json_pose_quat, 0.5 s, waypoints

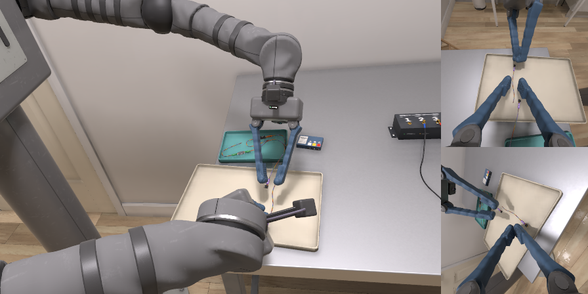R 614 -168 50, 6 71 -70, 41 -66 -63, 0. L 641 -87 67, -13 -65 -75, -97 26 -5, 16. Camera 663 -581 548, -18 77 -61, 98 10 -15
{"right": {"position": [0.614, -0.168, 0.050], "rotation": [0.369, -0.904, -0.184, -0.111], "gripper": 0.000}, "left": {"position": [0.641, -0.087, 0.067], "rotation": [0.265, 0.563, -0.747, 0.234], "gripper": 0.016}}

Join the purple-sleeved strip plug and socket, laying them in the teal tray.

{"right": {"position": [0.617, -0.169, 0.044], "rotation": [0.369, -0.904, -0.185, -0.110]}, "left": {"position": [0.641, -0.105, 0.038], "rotation": [0.286, 0.611, -0.693, 0.254]}}
